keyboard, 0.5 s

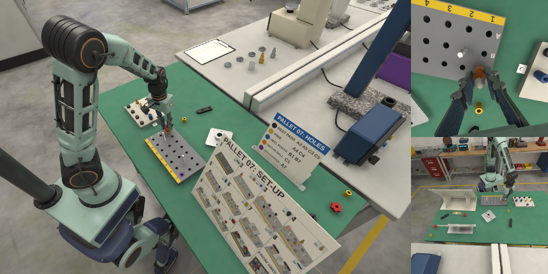R -196 733 676, 0 100 0, -91 0 41, 24. Base. Camera 1655, -1 77 64, 100 2 0

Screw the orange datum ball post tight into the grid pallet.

> a1 f9 w2 x24
